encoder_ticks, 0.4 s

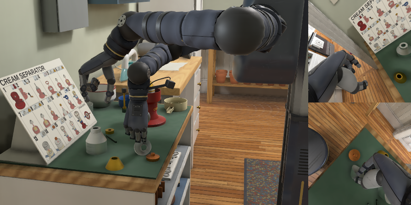R joints 68 -7 -92 75 71 -76 -10, 412 156 56, 2 -47 -88, -4 88 -47, 0, tips 15 39 125, 17 54 126, 7 44 74, -10 40 66, -21 39 60. L joints 121 81 -121 121 69 -59 45, 494 367 248, 1 -1 -100, -100 3 -1, 26, tips 15 -19 124, 15 -76 126, 6 -43 74, -10 -40 66, -22 -39 60. Torso joints 709. Base. Camera 156 1319 517, 18 -95 -27, -98 -19 0
2826,1966,1004,2899,2851,1185,1936,0,15,39,125,17,54,126,7,44,74,-10,40,66,-21,39,60,3425,2966,677,3425,2828,1374,2557,26,15,-19,124,15,-76,126,6,-43,74,-10,-40,66,-22,-39,60,709,0,0,2048

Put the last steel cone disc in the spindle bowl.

2825,1972,1005,2901,2853,1187,1932,0,16,45,122,17,47,123,7,44,71,-10,40,63,-21,39,58,3423,2956,676,3424,2826,1373,2565,25,15,-19,124,15,-75,126,6,-43,75,-10,-40,66,-21,-39,60,709,0,0,2048
